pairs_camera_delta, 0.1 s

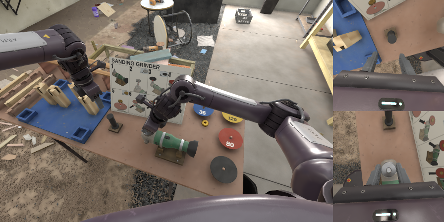R -86 65 645, -44 39 81, 35 -75 56, 37. L -302 -38 645, 0 60 80, 74 54 -40, 52. Base. Camera 722, 0 -60 -80

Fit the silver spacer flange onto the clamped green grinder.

R: position x=+1 y=+8 z=+9 rotation rx=-0.1 ry=+0.2 rz=-0.2 grip=-37 | L: position x=+0 y=+0 z=+0 | base forward=+0 left=+0 turn_left=+0.0
